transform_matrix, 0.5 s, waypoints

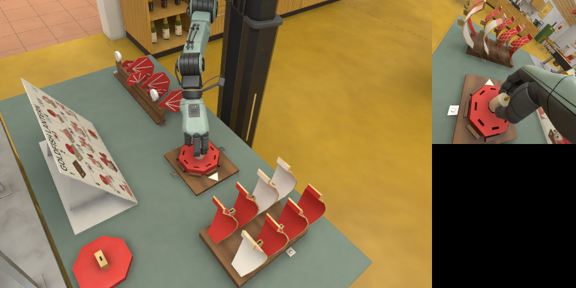R 200 335 848, 0 -1 -100, 26 97 -1, 29, tips 20 32 149, 31 80 149, 8 79 150, -13 51 67. Base. Camera 440 966 1584, -29 -62 -73, -93 37 6
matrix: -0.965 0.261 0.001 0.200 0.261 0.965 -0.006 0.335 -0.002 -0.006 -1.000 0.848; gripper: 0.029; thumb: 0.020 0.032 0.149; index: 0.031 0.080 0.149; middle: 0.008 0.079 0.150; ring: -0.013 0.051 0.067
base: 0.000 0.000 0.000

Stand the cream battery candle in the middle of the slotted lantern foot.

matrix: -0.965 0.261 0.002 0.200 0.261 0.965 -0.005 0.335 -0.003 -0.005 -1.000 0.841; gripper: 0.014; thumb: 0.020 0.047 0.145; index: 0.030 0.073 0.148; middle: 0.008 0.071 0.147
